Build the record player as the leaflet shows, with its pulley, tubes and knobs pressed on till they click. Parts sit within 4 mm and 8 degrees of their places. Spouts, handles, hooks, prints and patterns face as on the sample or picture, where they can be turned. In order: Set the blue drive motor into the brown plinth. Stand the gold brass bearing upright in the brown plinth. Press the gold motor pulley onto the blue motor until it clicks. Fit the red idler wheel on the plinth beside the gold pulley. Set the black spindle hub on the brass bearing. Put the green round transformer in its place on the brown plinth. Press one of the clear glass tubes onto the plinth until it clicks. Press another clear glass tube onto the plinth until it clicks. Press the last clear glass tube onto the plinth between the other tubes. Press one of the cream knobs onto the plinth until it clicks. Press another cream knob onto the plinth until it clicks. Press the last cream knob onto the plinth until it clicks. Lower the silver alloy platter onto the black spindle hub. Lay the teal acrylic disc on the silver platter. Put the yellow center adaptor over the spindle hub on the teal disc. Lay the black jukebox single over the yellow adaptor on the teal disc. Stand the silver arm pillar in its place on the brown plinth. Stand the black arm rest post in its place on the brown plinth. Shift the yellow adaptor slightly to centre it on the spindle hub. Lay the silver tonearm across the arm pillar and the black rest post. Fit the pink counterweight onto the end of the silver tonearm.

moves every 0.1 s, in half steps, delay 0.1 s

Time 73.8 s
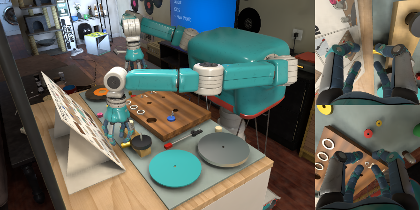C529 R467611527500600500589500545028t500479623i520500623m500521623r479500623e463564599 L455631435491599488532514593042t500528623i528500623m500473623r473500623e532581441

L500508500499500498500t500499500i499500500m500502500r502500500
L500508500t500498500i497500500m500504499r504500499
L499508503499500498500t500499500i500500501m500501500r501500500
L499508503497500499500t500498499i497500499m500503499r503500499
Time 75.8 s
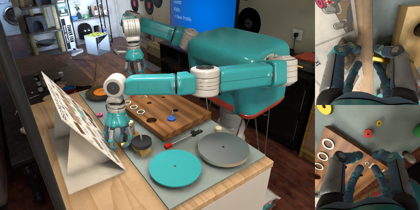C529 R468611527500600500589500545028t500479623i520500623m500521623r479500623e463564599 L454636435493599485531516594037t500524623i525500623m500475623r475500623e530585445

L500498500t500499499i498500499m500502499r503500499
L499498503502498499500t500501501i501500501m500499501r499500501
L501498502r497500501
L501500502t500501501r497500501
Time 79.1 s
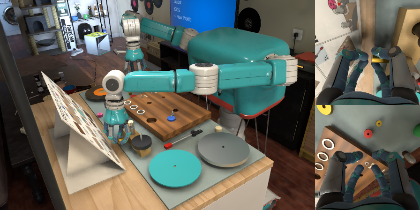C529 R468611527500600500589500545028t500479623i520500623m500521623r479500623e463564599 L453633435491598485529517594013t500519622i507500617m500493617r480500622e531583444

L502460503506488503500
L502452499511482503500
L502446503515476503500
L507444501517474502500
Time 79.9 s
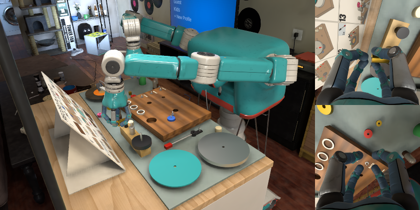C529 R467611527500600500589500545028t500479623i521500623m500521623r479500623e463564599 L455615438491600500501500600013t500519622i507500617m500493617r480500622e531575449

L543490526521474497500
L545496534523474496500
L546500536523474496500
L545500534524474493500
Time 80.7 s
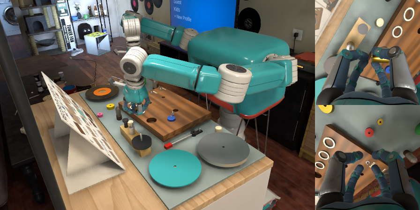C529 R468611526501600498589500545028t500479623i521500623m500521623r479500623e463564599 L473614451492596529461471587013t500519622i507500617m500493617r480500622e546577419

R528494464482498489500 L545504534525472491500e533532461
R531494457479498487500 L545504534522472490500
R535494448474498487500 L545504534521472493500
R539494443472498486500 L545504534520474495500
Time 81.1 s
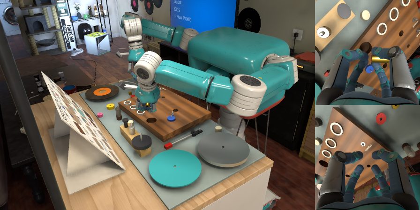C529 R474611518508599486589499546028t500479623i521500623m500521623r479500623e462566598 L482615459491590543441460571013t500519622i507500617m500493617r480500622e553583411

R543492441471498484500 L546506533520474495500
R543494441471498484500 L544506533520472495500
R540494441471498484500 L541506532519472496500
R540494441471498484500 L537506529519472496500
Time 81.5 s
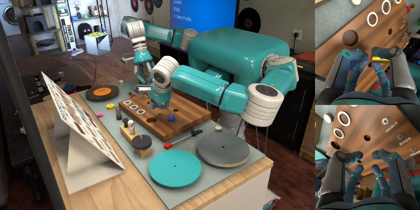C529 R484610503521590463588500548028t500479623i521500623m500521623r479500623e460572593 L493617468482582554426453547013t500519622i507500617m500493617r480500622e564587402

R538494446473498485500 L534504524520472495500
R535496453477498488500 L531502522520474495500
R527496459480498489500 L524502518519474496500
R523496468483498491500 L520502514519474496500
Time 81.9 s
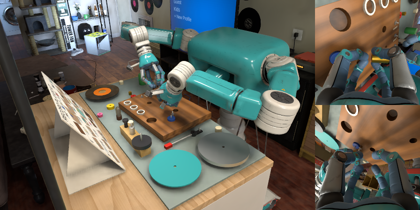C529 R492609491530579447587499549028t500479623i521500623m500521623r479500623e459577589 L499618473473574561417450524013t500519622i507500617m500493617r480500622e572590397

R517496477487500493500 L514500508516476496500
R513496486492500498500 L507498505512480498500
R506496494 L505498504508490498500
hold
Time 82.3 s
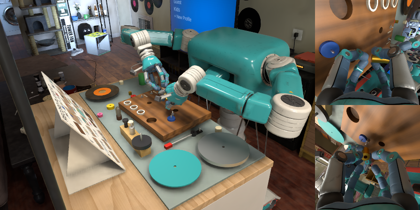C529 R495608486534574441587500550028t500479623i521500623m500521623r479500623e458579587 L501619475465569563413450505013t500519622i507500617m500493617r480500622e576591396

R501498502499500498500 L502496499500500500500
R501498502
R501496502500500500500 L501496502
hold
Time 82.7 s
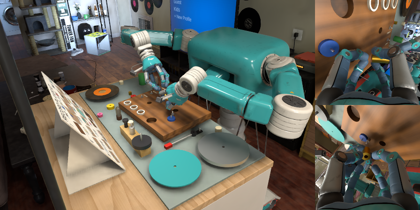C529 R495608486534573441587500550028t500479623i521500623m500521623r479500623e458579587 L502619475464568564413451504013t500519622i507500617m500493617r480500622e576591396

R504498495
R507500489
R508506486e501496486
R508510486
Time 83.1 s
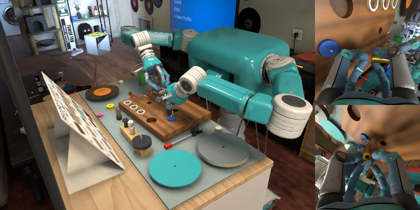C529 R496609484534573441587499550028t500479623i521500623m500521623r479500623e459579585 L501619475464568564413451504013t500519622i507500617m500493617r480500622e576591396

R507512489
R508512491
R506508494
R504502495
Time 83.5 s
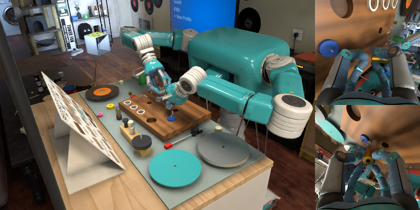C529 R497612482534573441587500550028t500479623i521500623m500521623r479500623e459580583 L501619475464568564413451504013t500519622i507500617m500493617r480500622e576591396

R503500498
hold
hold
Rt500503500i497500500m500497500r503500500
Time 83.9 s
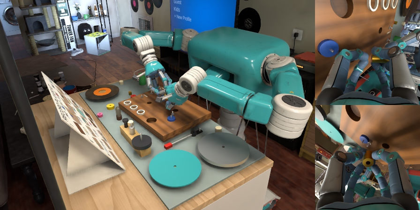C529 R497612481534573441587500550028t500479623i521500623m500521623r479500623e459580582 L501619475464568564413451504013t500519622i507500617m500493617r480500622e576591396

Rt500504500i495500500m500495500r505500500
Rt500504500i495500500m500495500
Rt500504500i495500500m500495500r505500500
Rt500504500i495500500m500495500r505500500
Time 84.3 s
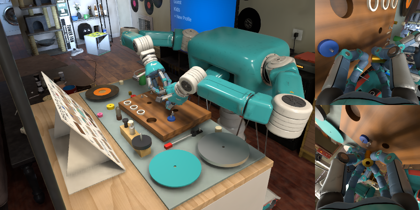C529 R497612481534573441587500550019t500484623i516500624m500516623r484500623e459580582 L501619475464568564413451504013t500519622i507500617m500493617r480500622e576591396

Rt500504500i499500500m500499500r505500500
Rt500504498i492500496m500492496r507500496
Rt500515491i476500485m500476485r522500486
Rt500520487i469500478m500470478r529500479
Ri471500479m500471479r527500480
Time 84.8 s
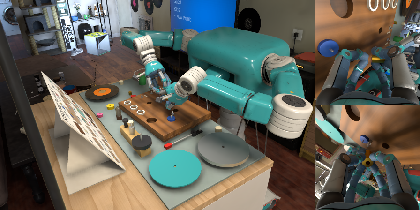C529 R497613481534573441587500550014t500487622i514500623m500514623r486500623e459580582 L501619475464568564413451504013t500519622i507500617m500493617r480500622e576591396

Rt500518488m500472480r527500481
Ri472500480m500472481
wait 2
Lt500494497i498500499m500502499r510500496
Lt500499500i499500500m500501500r501500500
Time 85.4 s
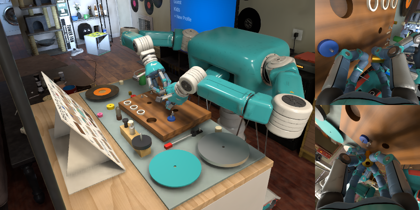C529 R497613481534573441587500550014t500487622i514500623m500514622r487500622e459580582 L501619475464568564413451504013t500519622i507500617m500493617r481500622e576591396

Lt500501500i501500500m500499500r499500500
Lt500502500i503500500m500497500r498500500
L501498502t500503499i504500500m500496500r497500499
Lt500505500i509500502m500491502r495500500
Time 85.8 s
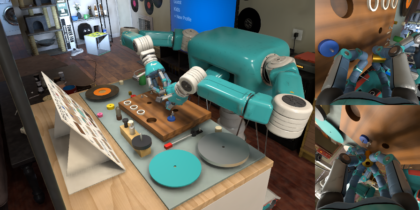C529 R497612481534573441587500550014t500487622i514500623m500514622r487500622e459580582 L501619475464568564413451504018t500522623i509500617m500491617r478500623e576591396

Lt500506500i512500504m500488504r494500500
Lt500503501i513500505m500488505r496500501
Li510500504m500490504r499500501
Ri471500479m500472480 Li507500502
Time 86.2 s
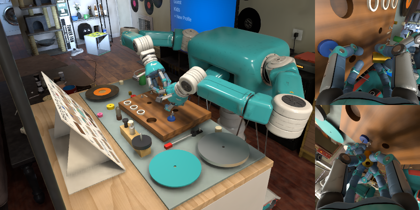C529 R497612481534573441587500550014t500487622i514500623m500514622r487500622e459580582 L501619475464568564413451504036t500527623i522500621m500479621r473500623e576591396

L506496494i504500501m500496501
L512494484
L521492465497500499500
L535488441491500496500
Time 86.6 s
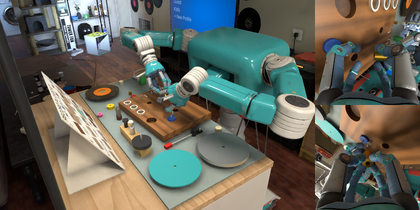C529 R497613481534573441587500550014t500487622i514500623m500514622r487500622e459580582 L504618471464569563413451504040t500527623i526500623m500474623r473500623e580590394

R503496501504500502500 L546486423484500493500t500507500i508500500m500492500r493500500
R506496499510500506500 L550484414480500489500t500516500i516500500m500484500r484500500
R512496498515500510500 L546482410477502488500t500516500i517500500m500483500r483500500
R517496497520500511500 L535480407474502487500
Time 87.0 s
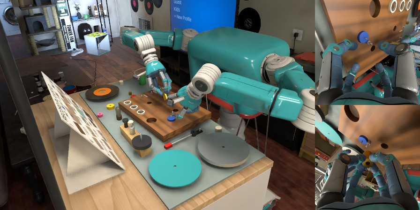C529 R498613481532577445587500550014t500487622i514500623m500514622r487500622e459578580 L512616455469578555410457509061t500538623i536500623m500464623r464500624e591586392

R517498497524500514500 L521482403472502484500i506500500
R519504496528500516500 L503484400470502483500
R519510496530500517500 L485484400470502483500r499500500
R521514497530500517500 L467484406471502484500
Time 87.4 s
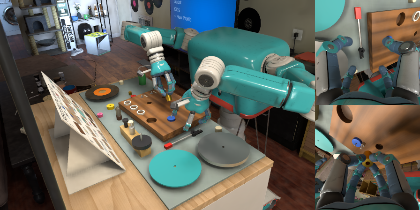C529 R501614480523589461587500550014t500487622i514500623m500514622r487500622e462571571 L515613433480591537406471519076t500544623i544500623m500456623r455500623e595580392

R521518497530500517500 L454486411471500484500e436478518
R521520497529500518500 L447488415469500485500
R521520497528500516500 L447488422472502486500
R520518495527500515500 L453488437474502487500
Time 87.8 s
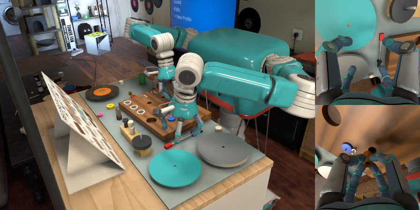C529 R506619480509598485587500550014t500487622i514500623m500514622r487500622e470564554 L504610410493599515404489525076t500545623i545500623m500455623r455500623e578575397

R516518496523500512500 L463492452475500489500
R515514498518500511500 L475494468479500491500
R512508500514500508500 L488494484485502494500
R506502499 L497496495
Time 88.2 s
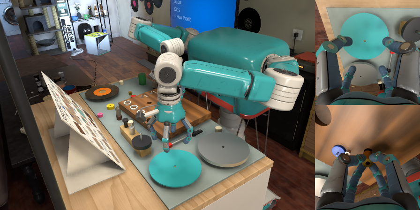C529 R508623480501600498586500550014t500487622i514500623m500514622r487500622e475563547 L498610402500600501403499526076t500545623i545500623m500455623r455500623e570573401

hold
R501498502
hold
R501498502
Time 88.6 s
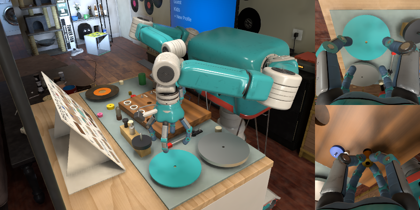C529 R508624480500600500587499550014t500487622i514500623m500514622r487500622e477563545 L498610402500600500404500527076t500545623i545500623m500455623r455500623e569573402

R501502502501500497500
R499504503
R500506500
R500508500
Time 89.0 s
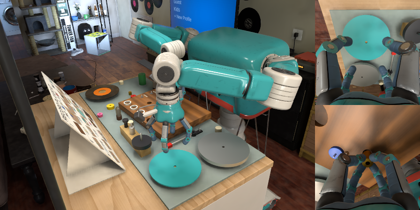C529 R508625480502600501587498550014t500487622i514500623m500514622r487500622e476564545 L498610402500600500404500527076t500545623i545500623m500455623r455500623e569573402

R503508501
R503506501
R501508502
R501510502
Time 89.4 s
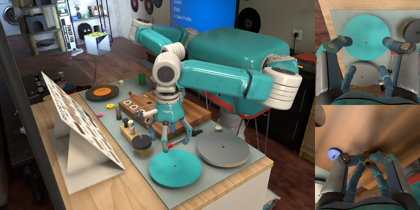C529 R508627480502600501587498550014t500487622i514500623m500514622r487500622e476565545 L498610402500600500404500527076t500545623i545500623m500455623r455500623e569573401

R501510502t500521486i468501476m501469477r530501477
R501512502t500523484i465501472m501466473r533501473
R501514502t500525482i463501468m501464470r535501470
R501516502i463501468m501464469r535501470
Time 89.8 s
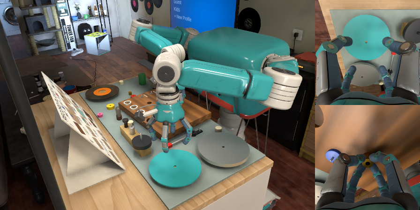C529 R508628480502600500587498550013t500487622i514500622m500514622r487500622e476566545 L498610402500600500404500527076t500545623i545500623m500455623r455500623e569573401

R500496500i463501468m501464470r535501471
Ri464501468m501464470r535501471
hold
R501492502
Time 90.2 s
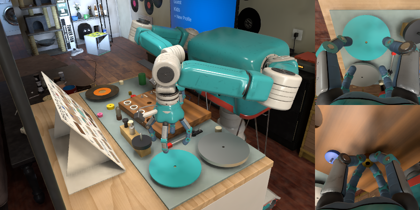C529 R508629480502600501586498550013t500487622i513500622m500514622r487500622e476566544 L498610402500600500404500527076t500545623i545500623m500455623r455500623e569573402

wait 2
R501494502
R501498502
R501502502
R501506502
R501512502
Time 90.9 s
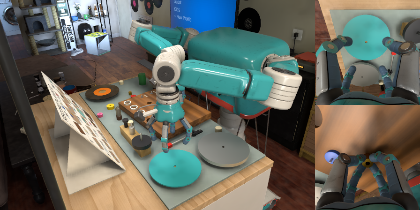C529 R508629480502600500587498550013t500487622i513500622m500514622r487500622e475566545 L498610402500600500404500527076t500545623i545500623m500455623r455500623e569573402

R501516502
R501518502
R501518502
R501518502
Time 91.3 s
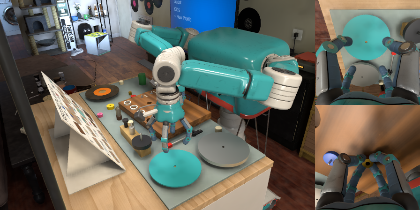C529 R508631480502600500587499550013t500487622i513500622m500514622r487500622e475567544 L498610402500600500404500527076t500545623i545500623m500455623r455500623e569573402

R501518502
R501522502i464501469m501464470r535501471
R501526502502500499500
R501530502
R501534502
R501538502
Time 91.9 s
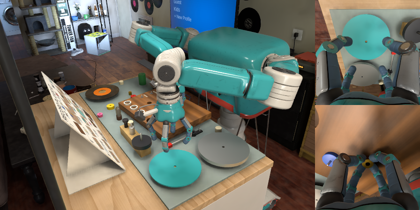C529 R508631480502600499587499550013t500488621i513500622m500514622r487500622e475568544 L499609402500600500404500527076t500545623i545500623m500455623r455500623e569573402

R499498498500500500500 L499500498
R500498500502500499500
hold
hold
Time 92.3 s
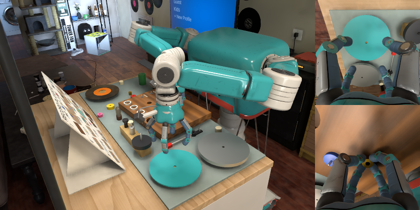C529 R508631480502600500587498550013t500487622i513500622m500514622r487500622e475567545 L498610402500600500404500527076t500545623i545500623m500455623r455500623e569573401

hold
hold
R501498502
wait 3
Rt500523484i466500473m500466473r533500473
Rt500511494i483500490m500483490r517500490
Rt500499500i500500501m500500501r500500501
Rt500498500i501500500m500501500r499500500
Rt500498500i502500500m500502500r498500500
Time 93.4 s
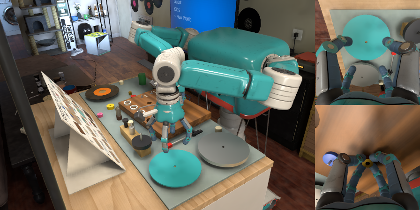C529 R508630480502600500587498550016t500485622i515500623m500515623r485500623e475567545 L498610402500600500404500527076t500545623i545500623m500455623r455500623e569573401

Rt500497499i503500499m500503499r497500499
hold
Rt500499500
Ri502500500r498500500
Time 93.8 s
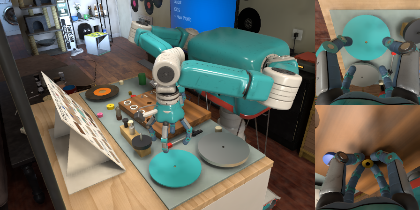C529 R508631480502600500587498550022t500483621i517500622m500518622r483500622e475567545 L498610402500600500404500527076t500545623i545500623m500455623r455500623e569573401

R503490501t500499501m500502500
R500478504t500498501i502500501m500502501r498500501
R488466519500494500500t500497501r498500501
R471458537500484500500t500500501i500500501m500500501r500500501
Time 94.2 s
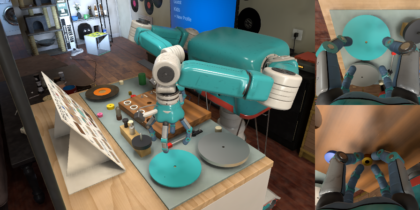C529 R507627481502600500586498551026t500481623i520500623m500520623r480500623e474565547 L498610402500600500404500527076t500545623i545500623m500455623r455500623e569573401

R454468556500476500500t500502500i496500499m500496499r503500499
R443486569500470500500t500501500i499500500m500499500r501500500
R437500575500468500500t500504499i494500498m500494498r506500498
R435502576501468502500t500500501i500500501m500500501r500500501
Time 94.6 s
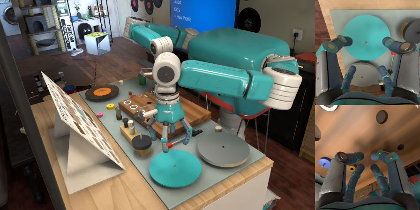C529 R495623495502600500573498568022t500482623i517500623m500518623r483500622e466565563 L498610402500600500404500527076t500545623i545500623m500455623r455500623e569573401

R436502578499468503500i501500501m500500501
R436504578498468501500i502500501
R434504579500468500500
R435504576501468502500
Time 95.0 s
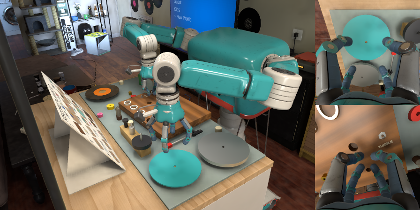C529 R480625512502600500555499584022t500482624i518500623m500518623r482500623e461569583 L498610402500600500404500527076t500545623i545500623m500455623r455500623e569573401

R437504575501466502500
R436504578501466502500e503508583
R436504578501468502500e509506580
R438508574501468502500e511510576
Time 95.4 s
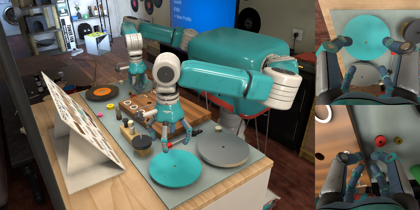C529 R466626529501600500532500595022t500482624i518500623m500518624r482500623e461571601 L498610402500600500404500527076t500545623i545500623m500455623r455500623e569573401

R448518562500474500500e511512560
R462528547500480500500
R478528526501488502500
R492522509
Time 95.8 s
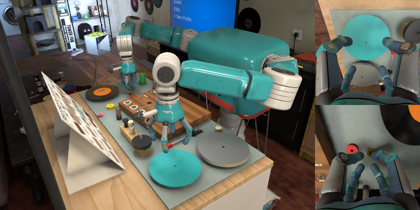C529 R457632539500600500517500598022t500482624i518500623m500518624r482500623e463574611 L498610402500600500404500527076t500545623i545500623m500455623r455500623e569573401

R501512502
R503504501498500501500
hold
hold
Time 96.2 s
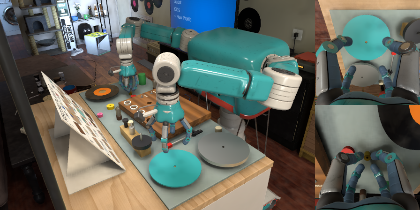C529 R456634539500600500517500599022t500482624i518500623m500518624r482500623e463574612 L498610402500600500404500527076t500545623i545500623m500455623r455500623e569573401

R502504499
R501514497
R499518498
R500514500
